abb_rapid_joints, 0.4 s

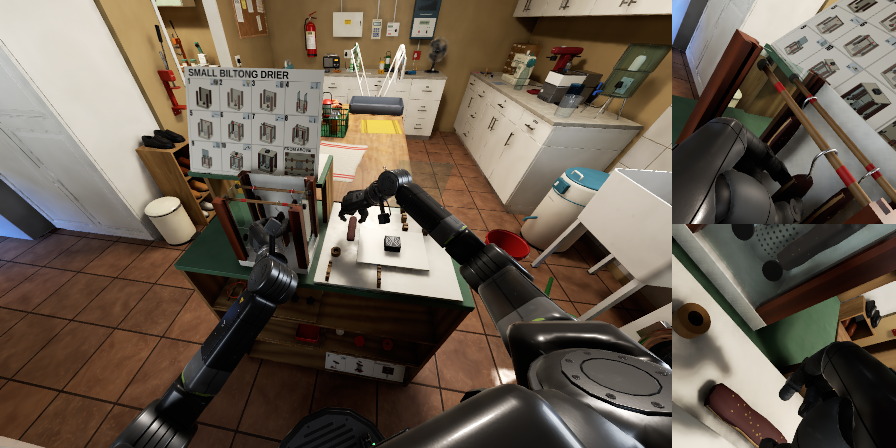R joints 48 39 -34 77 68 -65 -52, 597 -278 68, 28 -14 -95, 48 88 2, 23, tips 15 20 124, 15 74 125, 6 43 74, -10 40 66, -21 39 59. L joints 31 5 -50 104 -33 -70 132, 551 -40 172, 74 -61 -29, -64 -77 -3, 2, tips 16 -35 125, 16 -59 126, 7 -45 63, -10 -43 56, -22 -41 51. Torso joints 378. Base. Head -20 42. Camera 71 -30 577, 70 -25 -67, -34 -94 0
T_ROB_R: MoveAbsJ [47.9,39.0,-34.5,77.0,68.2,-65.5,-51.9], vmax, fine, tool0;
T_ROB_R: g_MoveTo 23.1;
T_ROB_R: Set_thumb [14.8,20.4,124.3];
T_ROB_R: Set_index [15.3,73.7,125.0];
T_ROB_R: Set_middle [6.2,43.4,73.7];
T_ROB_R: Set_ring [-10.0,40.5,65.8];
T_ROB_R: Set_little [-21.2,39.4,59.2];
T_ROB_L: MoveAbsJ [30.8,4.7,-50.1,104.0,-32.9,-69.5,131.5], vmax, fine, tool0;
T_ROB_L: g_MoveTo 1.8;
T_ROB_L: Set_thumb [16.0,-35.1,124.5];
T_ROB_L: Set_index [16.1,-58.6,125.6];
T_ROB_L: Set_middle [6.5,-45.2,62.5];
T_ROB_L: Set_ring [-10.3,-42.9,56.1];
T_ROB_L: Set_little [-21.9,-41.5,50.9];
Set_torso [378.0];
Set_base [0.0,0.0,0.0];
Set_head [-19.6,42.2];

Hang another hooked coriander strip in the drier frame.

T_ROB_R: MoveAbsJ [46.7,37.2,-35.2,74.4,67.3,-62.9,-53.5], vmax, fine, tool0;
T_ROB_R: g_MoveTo 23.3;
T_ROB_R: Set_thumb [14.7,20.5,124.3];
T_ROB_R: Set_index [15.3,73.5,125.0];
T_ROB_R: Set_middle [6.2,43.8,73.3];
T_ROB_R: Set_ring [-10.0,40.4,65.4];
T_ROB_R: Set_little [-20.9,39.4,59.2];
T_ROB_L: MoveAbsJ [30.9,4.7,-50.0,103.9,-32.8,-69.6,131.5], vmax, fine, tool0;
T_ROB_L: g_MoveTo 0.0;
T_ROB_L: Set_thumb [16.0,-34.1,124.5];
T_ROB_L: Set_index [16.0,-59.6,125.6];
T_ROB_L: Set_middle [6.5,-45.2,62.4];
T_ROB_L: Set_ring [-10.6,-42.4,56.0];
T_ROB_L: Set_little [-21.5,-41.5,50.7];
Set_head [-19.5,42.1];
